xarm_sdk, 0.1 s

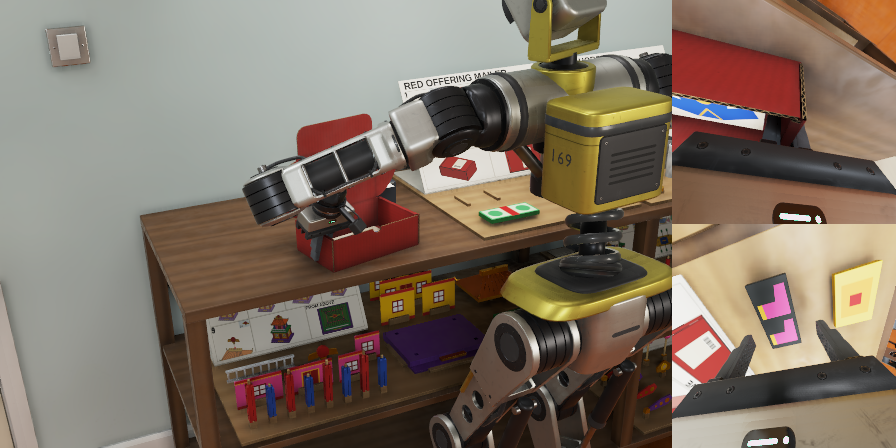R 497 -425 77, 1 10 -99, -99 14 0, 85. L 433 281 23, 34 4 -94, -12 99 0, 9. Base. Camera -946 897 718, 83 -40 -38, -45 -89 -4
right.set_servo_cartesian([496.6, -424.6, 77.3, 180.0, 5.9, -97.9])
right.set_gripper_position(658)
left.set_servo_cartesian([433.3, 280.7, 23.5, -180.0, 20.0, -173.1])
left.set_gripper_position(70)
base.move(0.0, 0.0, 0.0)

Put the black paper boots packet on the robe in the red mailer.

right.set_servo_cartesian([499.1, -449.1, 74.3, 180.0, 4.8, -94.9])
left.set_servo_cartesian([433.5, 280.7, 22.5, -180.1, 20.0, -173.1])
left.set_gripper_position(0)
base.move(-0.1, 0.0, 0.0)
